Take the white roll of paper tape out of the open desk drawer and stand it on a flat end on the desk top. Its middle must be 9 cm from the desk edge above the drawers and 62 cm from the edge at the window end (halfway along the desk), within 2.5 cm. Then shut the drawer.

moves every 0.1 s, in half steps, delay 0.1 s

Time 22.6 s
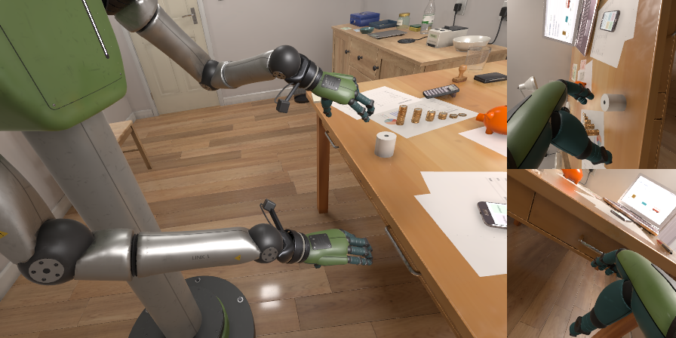C535 R526633346534592519593464506096t515492624i521603625m504605625r487604621l472601604e414569313 L548577413539582542419509558088t514505625i524402626m506402626r490460566l478461559e455553470

R460486496m500498500
R482494499
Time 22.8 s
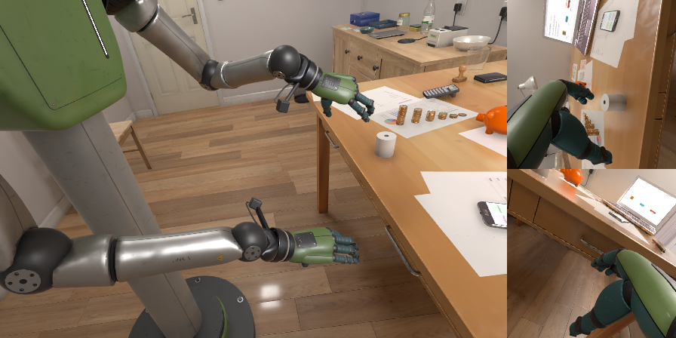C535 R520631346534592519593464506096t515492624i521602625m504603625r487603621l472601604e405571311 L548577413539582542419509558088t514505625i524402626m506402626r490460566l478461559e455553470

hold
R500500500
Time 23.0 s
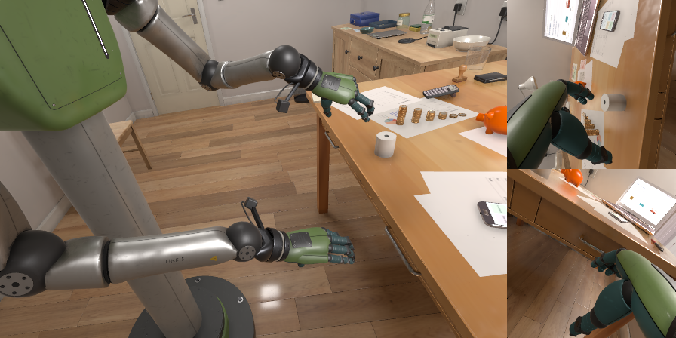C535 R519630346534592519593464506096t515492624i521602625m504603625r487603621l472601604e402571310 L548577413539582543419509558088t514505625i524402626m506402626r490460566l478461559e455553470

R500500500
hold
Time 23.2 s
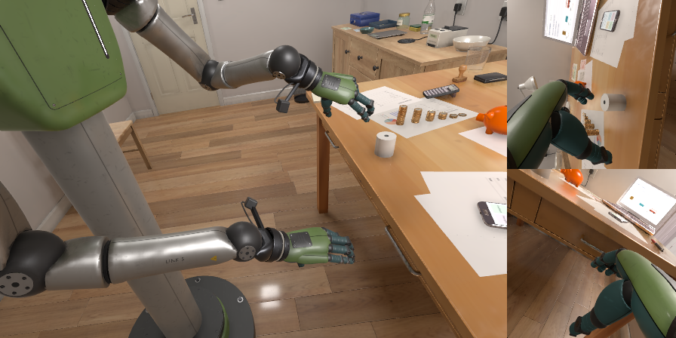C535 R519630346534592519593464506096t515492624i521602625m504603625r487603621l472601604e402571310 L548577413539582543419509558088t514505625i524402626m506402626r490460566l478461559e454553470

hold
hold
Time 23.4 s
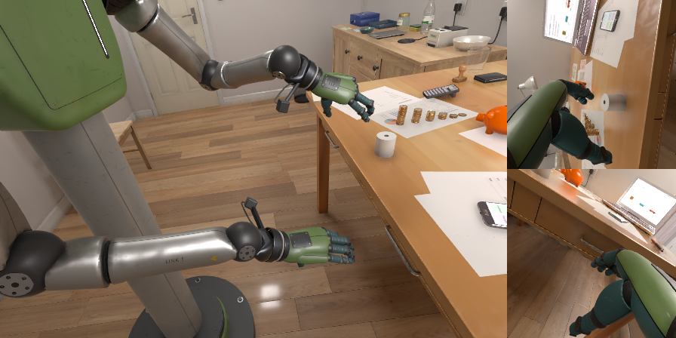C535 R519630346534592519593464506096t515492624i521602625m504603625r487603621l472601604e402571310 L548577413539582543419509558088t514505625i524402626m506402626r490460566l478461559e455553470

hold
hold
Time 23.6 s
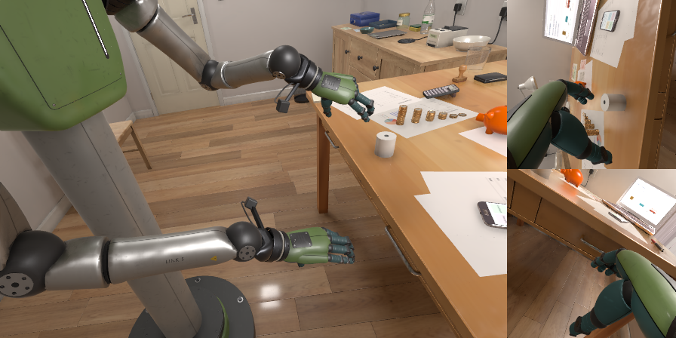C535 R519630346534592519593464506096t515492624i521602625m504603625r487603621l472601604e402571310 L548577413539582543419509558088t514505625i524402626m506402626r490460566l478461559e455553470

done
